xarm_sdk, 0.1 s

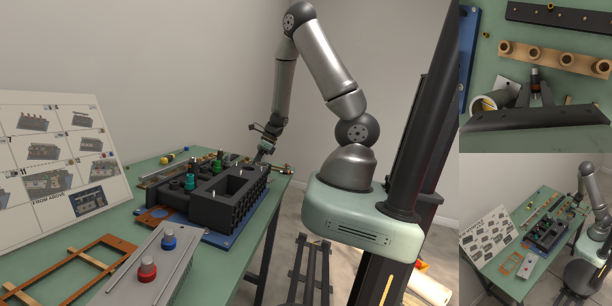R 371 -147 20, 29 21 -93, 31 -94 -12, 19. Base. Camera 135 757 311, 35 -90 -26, -91 -39 12
arm.set_servo_cartesian([370.6, -147.0, 20.4, -172.6, -19.8, 15.5])
arm.set_gripper_position(150)
base.move(0.0, 0.0, 0.0)

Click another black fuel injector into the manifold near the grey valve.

arm.set_servo_cartesian([374.5, -137.6, 46.1, -168.4, -19.0, 10.8])
arm.set_gripper_position(3)
